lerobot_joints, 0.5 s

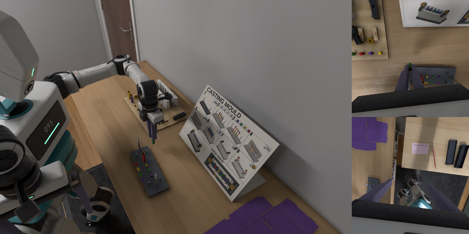R joints 144 62 -102 110 -52 115 -71, 320 -300 313, 0 0 -100, -82 -57 0, 128. L joints 93 41 -84 101 -86 98 -79, 457 180 101, -1 1 -100, 65 -76 -1, 12. Torso joints 330. Base. Camera 599 -490 822, -4 74 -67, 100 6 0
{"right_j1.pos": 144.2, "right_j2.pos": 61.8, "right_j3.pos": -101.5, "right_j4.pos": 109.6, "right_j5.pos": -52.2, "right_j6.pos": 115.0, "right_j7.pos": -71.2, "right_grip.pos": 100, "left_j1.pos": 92.9, "left_j2.pos": 40.8, "left_j3.pos": -83.9, "left_j4.pos": 101.3, "left_j5.pos": -85.9, "left_j6.pos": 98.0, "left_j7.pos": -78.8, "left_grip.pos": 9, "t1.pos": 330.1, "forward.pos": 0.0, "left.pos": 0.0, "turn_left.pos": 0.0}

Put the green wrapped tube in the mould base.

{"right_j1.pos": 144.2, "right_j2.pos": 61.8, "right_j3.pos": -101.5, "right_j4.pos": 109.6, "right_j5.pos": -52.2, "right_j6.pos": 115.0, "right_j7.pos": -71.2, "right_grip.pos": 100, "left_j1.pos": 92.6, "left_j2.pos": 21.7, "left_j3.pos": -84.2, "left_j4.pos": 93.4, "left_j5.pos": -87.0, "left_j6.pos": 96.6, "left_j7.pos": -67.8, "left_grip.pos": 0, "t1.pos": 330.0, "forward.pos": 0.1, "left.pos": 0.0, "turn_left.pos": 0.0}
